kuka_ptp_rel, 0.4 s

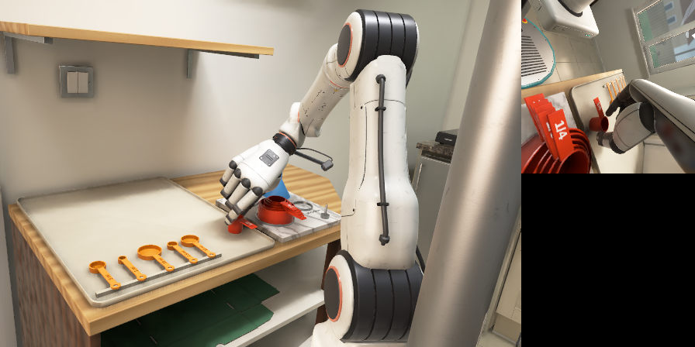R joints 43 17 103 7 103 156, 499 -196 932, 45 13 -88, -27 96 1, 24, tips 21 35 176, 21 99 178, 9 62 105, -14 57 94, -30 56 85. Torso joints 430. Base. Camera -110 490 1328, 60 -75 -30, -76 -64 9

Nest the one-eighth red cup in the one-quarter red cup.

GRIP(14.7)
SET_thumb({thumb_x 0.1, thumb_y 3.6, thumb_z 0.0})
SET_index({index_x 0.3, index_y -5.2, index_z 0.2})
